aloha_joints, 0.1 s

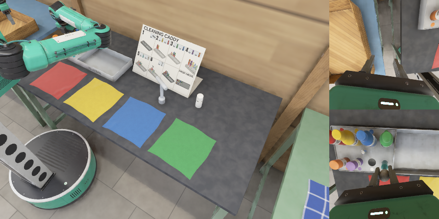R joints 77 22 -86 98 -110 89 -109, 586 -21 160, 15 1 -99, 8 -100 0, 25. L joints 75 70 -76 108 85 -92 11, 532 415 208, 0 0 -100, -43 -90 0, 56. Torso joints 687. Base. Camera -296 -1049 1008, 56 25 -79, 41 -91 0
[1.313, 1.224, -1.329, 1.883, 1.483, -1.598, 0.198, 0.51, 1.347, 0.377, -1.492, 1.706, -1.920, 1.546, -1.907, 0.23, 0.687, 0.000, 0.000, 0.000]

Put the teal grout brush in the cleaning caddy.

[1.313, 1.224, -1.329, 1.883, 1.483, -1.598, 0.197, 0.51, 1.333, 0.375, -1.503, 1.698, -1.934, 1.530, -1.909, 0.00, 0.687, 0.000, 0.000, 0.000]
